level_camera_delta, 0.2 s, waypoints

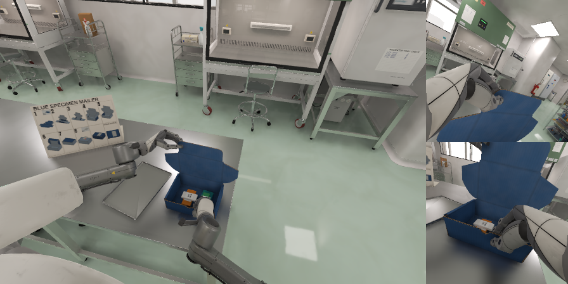R -56 828 479, -35 89 30, 28 -20 94, 0, tips 17 43 134, 25 56 135, 6 56 135, -11 56 131. L -125 611 668, 93 35 -8, -18 28 -94, 0, tips 17 -43 133, 23 -58 135, 6 -56 135, -11 -55 130. Base. Camera 894, 2 66 75, 100 -3 0

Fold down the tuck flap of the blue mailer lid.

R500503500500500500500t501526489i498488495m500490495r500494497 L497509488522509498501t501477490i499516492m499506497r500501500 B500500500
